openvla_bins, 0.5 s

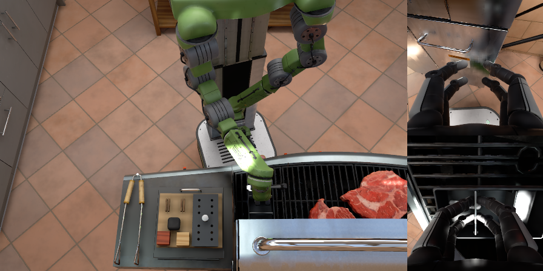R 230 240 1411, 17 42 89, 1 90 -43, 0, tips 19 -6 147, 18 9 146, -18 8 146, -18 -7 146. L 205 100 1770, 19 98 8, -98 19 -5, 28, tips 18 22 147, 18 -22 147, -18 -22 147, -18 22 147. Base. Camera 2318, -4 -43 -90

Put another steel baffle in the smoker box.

128 127 125 128 128 128 36 128 116 129 128 140 130 128 140 129 128 116 129 128 128 128 128 128 128 56 128 128 128 128 128 128 128 128 128 128 128 128 128 128 128
